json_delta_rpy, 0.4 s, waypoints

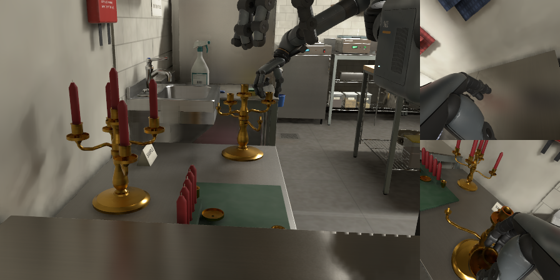R 406 -370 1027, -6 17 -98, 93 36 1, 38, tips 16 20 123, 26 74 125, 6 74 124, -13 41 64. L 461 489 1261, 0 0 -100, -82 -58 0, 96, tips 17 13 122, 29 -106 123, 6 -107 125, -18 -107 121. Base. Camera 510 1035 1280, 8 -95 -30, -100 -8 1

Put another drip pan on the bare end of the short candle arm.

{"right": {"position": {"x": 0.1, "y": 0.1, "z": 5.9}, "thumb": {"thumb_x": 0.7, "thumb_y": 0.0, "thumb_z": 0.0}, "index": {"index_x": 0.3, "index_y": -0.5, "index_z": 0.0}, "middle": {"middle_x": 0.0, "middle_y": -0.3, "middle_z": -0.1}, "ring": {"ring_x": 0.1, "ring_y": -0.3, "ring_z": 2.4}}}
